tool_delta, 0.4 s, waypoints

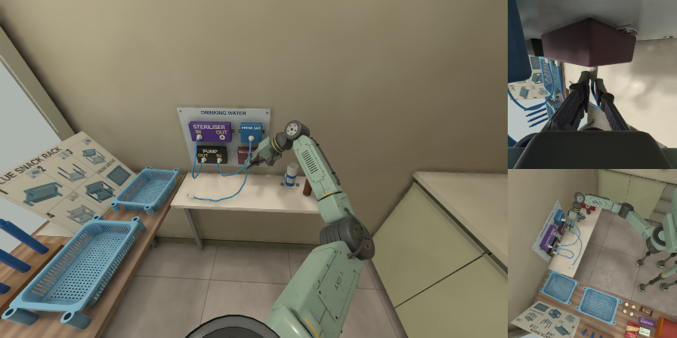R -20 443 600, -69 70 17, 71 71 -1, 9. Base. Head -16 38. Camera 564, 0 61 79, 100 0 0

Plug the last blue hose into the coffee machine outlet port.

R505502499500501500491 B499500500
